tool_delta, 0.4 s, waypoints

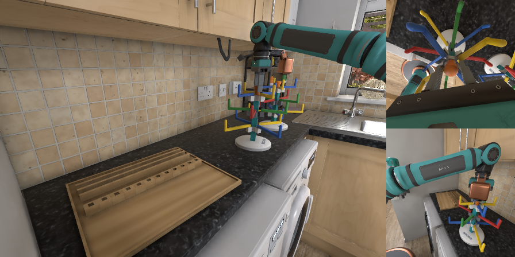R 289 92 833, -1 100 0, 4 0 100, 42. Base. Camera 363, -1 31 95, 100 2 0

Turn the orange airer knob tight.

R501500500500499394500 B500500500
